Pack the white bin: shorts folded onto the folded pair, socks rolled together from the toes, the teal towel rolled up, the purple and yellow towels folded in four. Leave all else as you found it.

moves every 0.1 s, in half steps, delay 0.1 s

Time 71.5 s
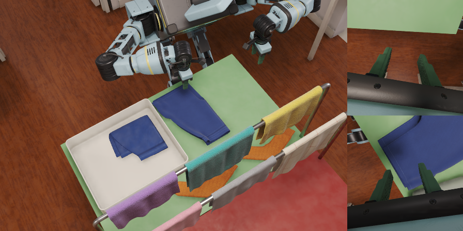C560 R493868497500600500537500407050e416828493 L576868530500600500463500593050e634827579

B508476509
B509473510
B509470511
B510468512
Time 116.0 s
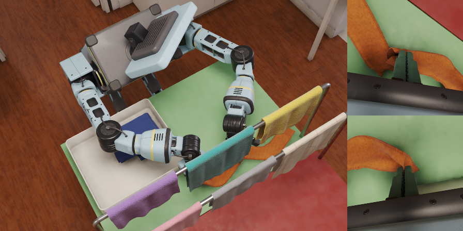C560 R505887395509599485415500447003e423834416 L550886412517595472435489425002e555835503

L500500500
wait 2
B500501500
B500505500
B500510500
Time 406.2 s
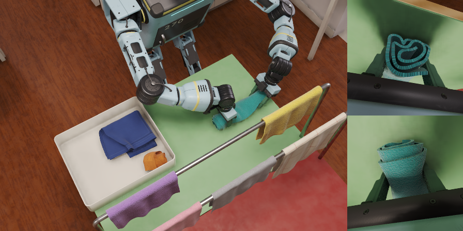C560 R539894465506600503448500585052e462816456 L574893487458587472555500417051e607846579

R499492502500500500490 L500494500500500500490
R499492502500500500490 L500494500500500500490
R497494501500500500490 L500494500500500500494
hold
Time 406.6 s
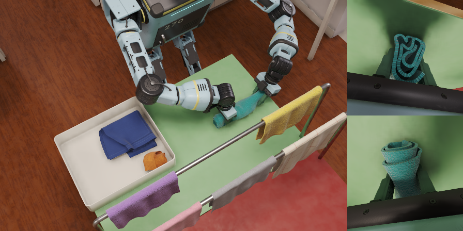C560 R538892465506600503448500585032e461815456 L574892487458587472555500417032e607845579

hold
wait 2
R499500502500500500496 L500498500500500500496
hold
R500500500500500500496 L502500501500500500496
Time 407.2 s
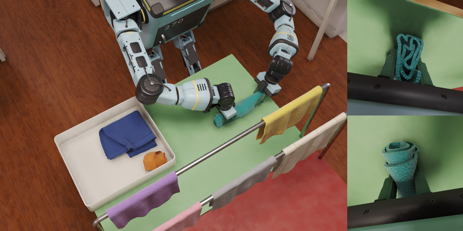C560 R538892465506600503448500585028e461814455 L574891487458587472555500417029e607845579

hold
R500500500500500500496 L500500500500500500496
hold
R500500500500500500496 L500500500500500500496
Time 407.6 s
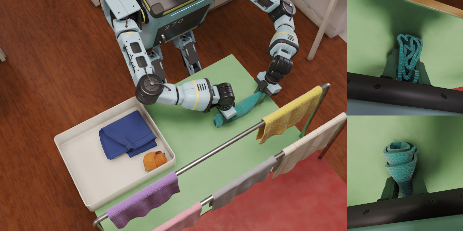C560 R538892465506600503448500585022e461814455 L574891487458587472555500417024e607845579

hold
R500500500500500500496
hold
L500500500500500500496
hold
R500500500500500500496 L500500500500500500506
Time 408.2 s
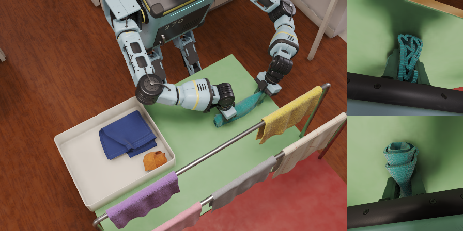C560 R538892465506600503448500585018e461814455 L574891487458587473555500417022e607845579

hold
R500500500500500500506
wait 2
R498482499 L498482499
R496464500 L496464500
R489444500 L493444501500502500500
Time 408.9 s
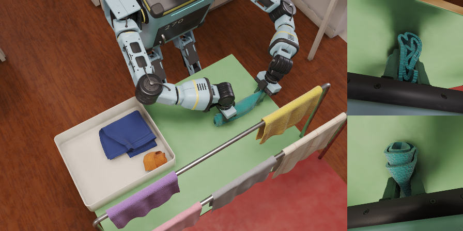C560 R538889465506600503448500585018e461814455 L574889487458587472555500417022e608845579

R483434499 L488434501500502500500
R479426497 L484426502500502500500
R476428500 L482428501500502500500
R474428499 L478426499500502500500
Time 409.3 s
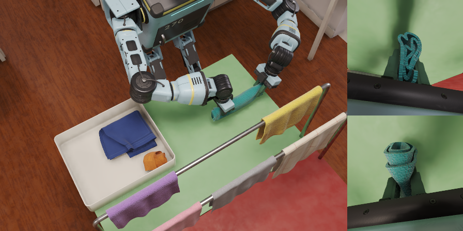C560 R534875465507600503448501585018e456806453 L571874488458587473554500416022e610840577

R471430500e473456492 L473428501500502500500
R468430499501500503500 L469430501500502500500
R467434500 L470434499500502500500
R471448500 L474446499
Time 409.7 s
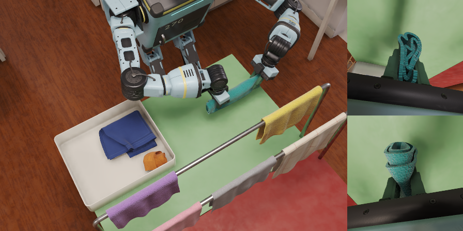C560 R528859465506600504448500585018e449797451 L565858488458586473553500415022e611835573

R478464499 L480462500500502500500
R489482500 L491480500
hold
hold
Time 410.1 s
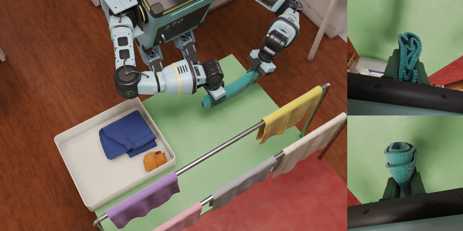C560 R524852465506600504448500585018e444793450 L561851488457587474552500415022e611832569

hold
hold
B500498500
B500495500
B500492500
